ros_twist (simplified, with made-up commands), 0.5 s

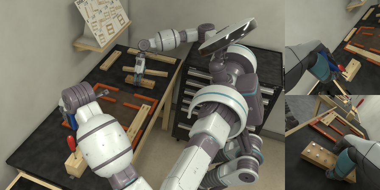R 644 -292 33, 0 0 -100, -7 100 0, 54, tips 22 19 153, 30 93 155, 6 94 155. L 576 485 404, 0 0 -100, -92 39 0, 36, tips 22 -30 153, 29 -86 155, 6 -86 154. Base. Camera 74 999 1154, 29 -69 -66, -91 -41 3

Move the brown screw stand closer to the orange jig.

right_twist: {linear: {x: 0.000, y: 0.000, z: -0.019}, angular: {x: 0.00, y: 0.00, z: 0.00}}
right_gripper: {position: 0.039}
right_thumb: {thumb_x: 0.000, thumb_y: 0.000, thumb_z: 0.000}
right_index: {index_x: 0.000, index_y: 0.000, index_z: 0.000}
right_middle: {middle_x: 0.000, middle_y: 0.000, middle_z: 0.000}
left_twist: {linear: {x: 0.000, y: 0.000, z: 0.000}, angular: {x: 0.00, y: 0.00, z: 0.00}}
left_gripper: {position: 0.021}
left_thumb: {thumb_x: 0.000, thumb_y: 0.000, thumb_z: 0.000}
left_index: {index_x: 0.000, index_y: 0.000, index_z: 0.000}
left_middle: {middle_x: 0.000, middle_y: 0.000, middle_z: 0.000}
cmd_vel: {linear: {x: 0.000, y: 0.000}, angular: {z: 0.000}}
